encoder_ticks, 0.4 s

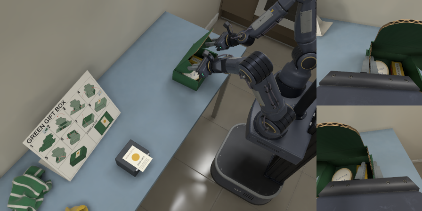R joints -23 29 -3 123 -126 36 133, 534 -111 151, 81 -2 -58, -5 -100 -3, 22. L joints -14 30 9 122 -123 41 127, 535 99 152, 81 2 -58, 4 -100 3, 2. Torso joints 516. Base. Camera 181 983 1284, 28 -45 -85, -85 -53 0
1783,2382,2012,3447,615,2460,3557,22,1886,2394,2155,3438,645,2517,3491,2,516,0,0,2048

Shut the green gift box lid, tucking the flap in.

1758,2330,2011,3479,666,2457,3511,27,1886,2394,2154,3436,653,2512,3487,0,516,0,0,2048
